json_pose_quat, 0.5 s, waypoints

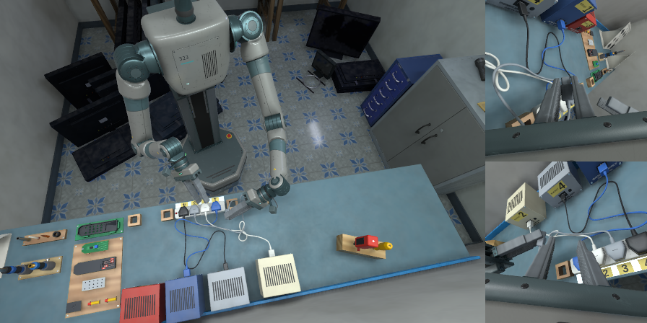R 561 -212 178, 77 10 -63, -45 -60 -65, 42. L 667 -136 143, -1 -89 -46, -25 -44 86, 21. Base. Camera 860 -199 1150, -36 21 -91, 45 89 3
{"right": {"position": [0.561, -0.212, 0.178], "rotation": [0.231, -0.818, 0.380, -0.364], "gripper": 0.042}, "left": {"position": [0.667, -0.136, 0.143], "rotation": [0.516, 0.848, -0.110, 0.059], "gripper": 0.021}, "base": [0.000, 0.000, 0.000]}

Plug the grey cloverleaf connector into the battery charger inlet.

{"right": {"position": [0.578, -0.186, 0.199], "rotation": [0.373, -0.727, 0.491, -0.303]}, "left": {"position": [0.663, -0.135, 0.168], "rotation": [0.571, 0.816, 0.086, -0.003], "gripper": 0.000}}
